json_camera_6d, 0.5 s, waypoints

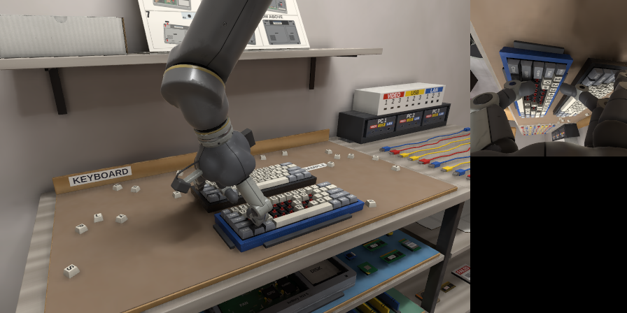R 16 101 595, 26 76 59, -58 -37 73, 42, tips 0 -35 158, 30 121 160, 0 30 160, -30 121 160. Base. Camera 352, -2 -94 -35
{"arm": {"position": [0.016, 0.101, 0.595], "rotation": [-0.773, 0.533, -0.344, -0.577, -0.365, 0.731], "gripper": 0.042, "thumb": [0.000, -0.035, 0.158], "index": [0.030, 0.121, 0.160], "middle": [0.000, 0.030, 0.160], "ring": [-0.030, 0.121, 0.160]}, "base": [0.000, 0.000, 0.000]}

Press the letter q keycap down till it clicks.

{"arm": {"position": [0.014, 0.099, 0.594], "rotation": [-0.880, 0.231, -0.414, -0.474, -0.381, 0.794], "gripper": 0.043, "thumb": [0.000, -0.034, 0.158], "index": [0.030, 0.125, 0.157], "middle": [0.000, 0.032, 0.160], "ring": [-0.030, 0.124, 0.157]}, "base": [0.000, 0.000, 0.000]}
